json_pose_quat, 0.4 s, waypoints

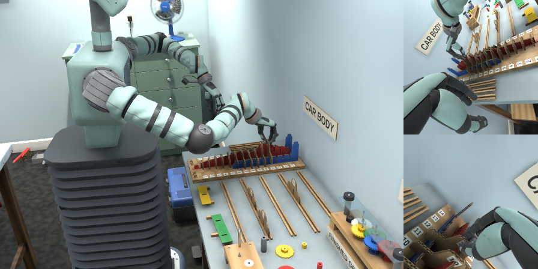R 586 -24 81, 7 1 -100, 99 12 7, 3, tips 12 31 104, 17 48 106, 4 47 106. L 407 193 137, 0 0 -100, -70 71 0, 30, tips 12 -18 105, 18 -60 106, 4 -61 105. Base. Camera 265 -1309 751, 5 90 -43, 100 -8 -5
{"right": {"position": [0.586, -0.024, 0.081], "rotation": [0.024, 0.663, 0.747, 0.028], "gripper": 0.003, "thumb": [0.012, 0.031, 0.104], "index": [0.017, 0.048, 0.106], "middle": [0.004, 0.047, 0.106]}, "left": {"position": [0.407, 0.193, 0.137], "rotation": [0.000, 0.380, -0.925, 0.000], "gripper": 0.030, "thumb": [0.012, -0.018, 0.105], "index": [0.018, -0.060, 0.106], "middle": [0.004, -0.061, 0.105]}, "base": [0.000, 0.000, 0.000]}

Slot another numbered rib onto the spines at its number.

{"right": {"position": [0.586, -0.024, 0.085], "gripper": 0.015, "thumb": [0.012, 0.024, 0.104], "index": [0.017, 0.052, 0.106], "middle": [0.004, 0.052, 0.106]}, "left": {"position": [0.408, 0.193, 0.137]}}
